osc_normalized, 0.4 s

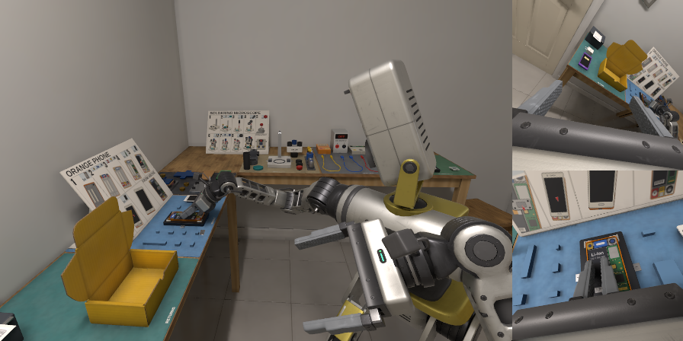R 315 -651 814, 58 -54 -61, -68 -74 0, 12. L 427 42 1034, 56 -71 -42, -57 -70 43, 110. Camera 686 258 1322, -58 -74 -34, -78 62 -2

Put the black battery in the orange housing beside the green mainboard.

[0.004, 0.009, 0.088, 0.014, 0.012, 0.003, 0.78, 0.000, 0.000, 0.000, 0.000, 0.000, 0.000, -1.00]
